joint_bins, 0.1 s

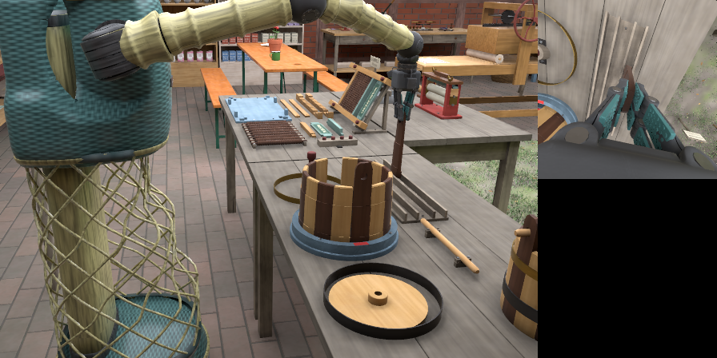R joints 107 2 45 52 -47 -70 -59, 966 26 249, 0 0 -100, 100 8 0, 11. Torso joints 724. Base. Camera 329 -1619 666, 10 93 -36, 99 -11 1

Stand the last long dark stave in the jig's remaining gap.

131 129 128 131 129 127 130 0 128 128 128 128
